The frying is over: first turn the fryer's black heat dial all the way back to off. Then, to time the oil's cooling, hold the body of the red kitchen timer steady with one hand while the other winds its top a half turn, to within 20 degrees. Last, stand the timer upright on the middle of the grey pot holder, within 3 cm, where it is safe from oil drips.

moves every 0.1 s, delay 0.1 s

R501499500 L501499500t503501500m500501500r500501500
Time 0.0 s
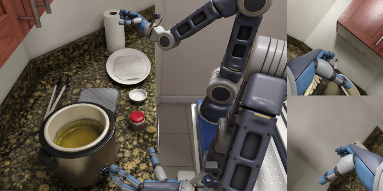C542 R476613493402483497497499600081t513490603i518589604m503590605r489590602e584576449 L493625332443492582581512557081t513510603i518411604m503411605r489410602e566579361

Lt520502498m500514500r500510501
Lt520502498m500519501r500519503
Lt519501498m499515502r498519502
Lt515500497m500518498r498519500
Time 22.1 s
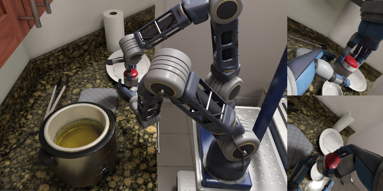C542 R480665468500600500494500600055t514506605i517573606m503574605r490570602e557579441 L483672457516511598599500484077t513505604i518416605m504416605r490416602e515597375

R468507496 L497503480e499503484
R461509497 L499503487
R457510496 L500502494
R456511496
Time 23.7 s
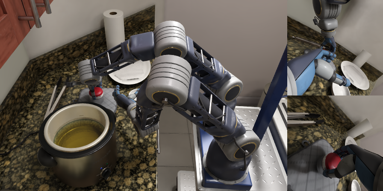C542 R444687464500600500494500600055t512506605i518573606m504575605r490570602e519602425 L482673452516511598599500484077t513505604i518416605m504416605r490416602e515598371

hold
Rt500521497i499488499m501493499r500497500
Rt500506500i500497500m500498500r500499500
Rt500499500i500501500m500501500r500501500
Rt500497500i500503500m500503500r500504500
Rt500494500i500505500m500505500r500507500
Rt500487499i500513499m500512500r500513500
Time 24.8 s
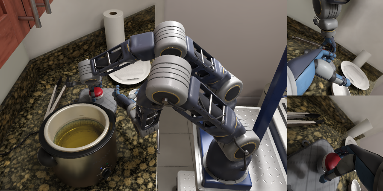C542 R444687464500600500494500600078t512493604i518584606m504584605r489584602e519602425 L482673452516511598599500484077t513505604i518416605m504416605r490416602e515598371

R501497501
R501490500
R502482500500500502500
R504475500500500507500
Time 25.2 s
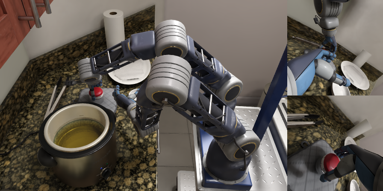C542 R444683464499600500494500600077t513495604i518583606m504584605r489584602e521601426 L482673452516511598599500484077t513505604i518416605m504416605r490416602e515598371

R507471500501500511500
R508472499502500515500
R508475499502500517500
R508479499501500516500
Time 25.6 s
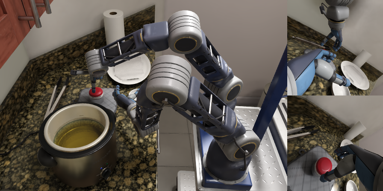C542 R446672464478598502494497600077t513495604i518583606m504584605r489584602e533592425 L482673452516511598599500484077t513505604i518416605m504416605r490416602e515598371

R508482499501500514500
R506487500501500510500
R504491500501500506500
hold
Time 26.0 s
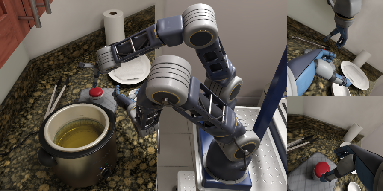C542 R448666464463593503495495600077t513495604i518583606m504584605r489584602e540588424 L482673452516511598599500484077t513505604i518416605m504416605r490416602e515598371

hold
hold
hold
hold
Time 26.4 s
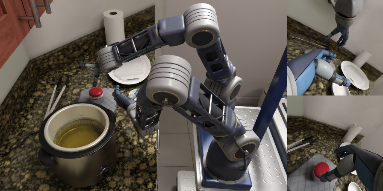C542 R448666464463593503495494600077t513495604i518583606m504584605r489584602e541588424 L482673452516511598599500484077t513505604i518416605m504416605r490416602e515598371

hold
hold
hold
hold
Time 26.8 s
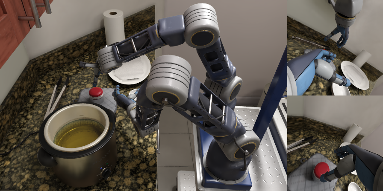C542 R448666464463593503495494600077t513495604i518583606m504584605r489584602e541588424 L482673452516511598599500484077t513505604i518416605m504416605r490416602e515598371

hold
hold
hold
hold
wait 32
done
